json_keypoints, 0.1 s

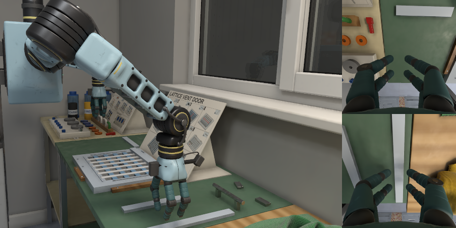R 296 -484 54, 0 0 -100, 0 -100 0, 31, tips 19 -24 131, 19 23 131, -19 23 131, -19 -23 131. L 353 373 137, 0 1 -100, 0 -100 -1, 21, tips 19 19 131, 19 -19 131, -19 -19 131, -19 19 131. Base. Camera -47 -1134 421, 46 87 -18, 89 -46 3
{"right": {"points": [295.9, -483.5, 174.4, 295.7, -458.2, 54.4, 295.6, -509.0, 54.4], "thumb": [18.6, -23.6, 131.2], "index": [18.6, 23.4, 131.3], "middle": [-18.6, 23.4, 131.1], "ring": [-18.6, -23.2, 131.0]}, "left": {"points": [353.0, 372.4, 256.6, 352.9, 352.3, 136.4, 353.0, 393.8, 136.7], "thumb": [18.6, 18.8, 130.7], "index": [18.6, -18.8, 130.8], "middle": [-18.6, -18.7, 130.7], "ring": [-18.6, 18.6, 130.8]}, "base": [0.0, 0.0, 0.000]}

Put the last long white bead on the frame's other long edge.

{"right": {"points": [296.4, -483.4, 170.6, 296.2, -457.8, 50.6, 296.1, -509.1, 50.6], "thumb": [18.6, -23.8, 131.3], "index": [18.6, 23.7, 131.4], "middle": [-18.6, 23.1, 131.3], "ring": [-18.6, -22.6, 130.6]}, "left": {"points": [353.0, 372.5, 256.6, 352.9, 352.2, 136.5, 353.0, 393.9, 136.7], "thumb": [18.6, 18.9, 130.7], "index": [18.6, -18.7, 130.9], "middle": [-18.6, -18.8, 130.7], "ring": [-18.6, 18.0, 130.8]}, "base": [0.0, 0.1, 0.000]}
